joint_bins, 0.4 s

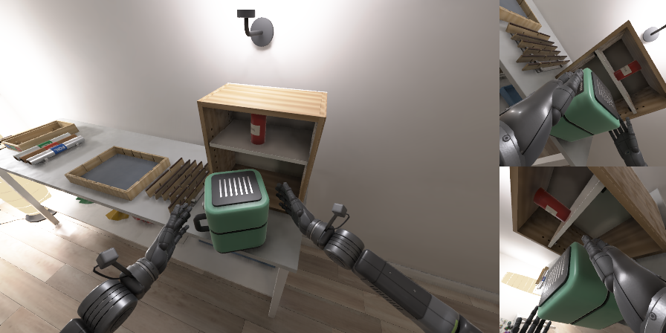R joints 15 43 -39 119 23 -17 116, 445 -58 203, 21 98 -5, 97 -21 -15, 29, tips 56 104 74, 27 143 97, 4 153 102, -18 145 98, -40 123 85. L joints -22 38 -10 138 15 -22 112, 362 133 210, 42 -90 -5, -89 -43 16, 28, tips 55 -104 74, 26 -143 97, 4 -151 106, -18 -145 97, -40 -122 86. Torso joints 375. Base. Head 0 38. Camera 76 1 642, 79 0 -62, 0 -100 0

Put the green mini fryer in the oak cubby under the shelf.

127 115 119 105 121 147 116 79 128 128 128 128 128 128 128 128 128 128 128 128 128 128 128 113 93 117 120 99 141 111 75 128 128 128 128 128 128 128 128 128 128 128 128 128 128 128 128 128 128 128 128 128
